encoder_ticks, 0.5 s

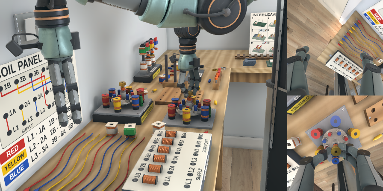R joints -55 18 128 11 -73 164, 124 -283 905, -2 1 -100, -89 -45 1, 16, tips 0 -17 145, 12 16 146, -12 17 146. L joints 39 -14 69 -11 -109 95, 599 129 1081, 0 0 -100, 0 -100 0, 126, tips 0 75 145, 12 -74 147, -12 -74 147. Torso joints 915. Base. Camera 642 730 1288, -30 -90 -32, -94 34 -5
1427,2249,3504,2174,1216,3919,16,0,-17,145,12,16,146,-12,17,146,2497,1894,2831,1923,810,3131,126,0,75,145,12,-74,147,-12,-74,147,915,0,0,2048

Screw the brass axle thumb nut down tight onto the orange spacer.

1427,2248,3506,2175,1214,3832,24,0,-21,146,12,20,146,-12,21,147,2497,1894,2831,1923,810,3131,126,0,75,145,12,-74,147,-12,-74,147,915,0,0,2048
